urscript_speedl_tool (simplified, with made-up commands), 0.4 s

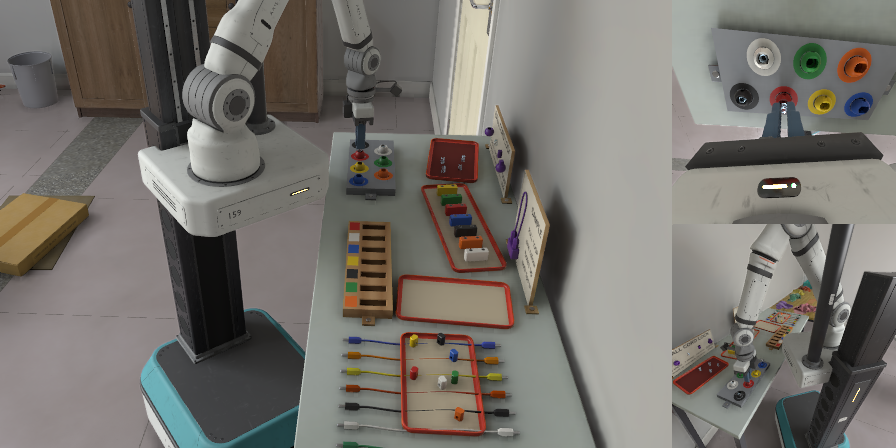R 63 786 1550, 0 100 -1, 12 -1 -99, 8. Base. Camera 846, 0 56 83, 100 0 0

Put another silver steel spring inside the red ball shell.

speedl(in_tool([0.000, 0.000, 0.026, 0.00, 0.00, 0.00]), a=5)
rq_move(208)
set_base([0.000, 0.000, 0.000])
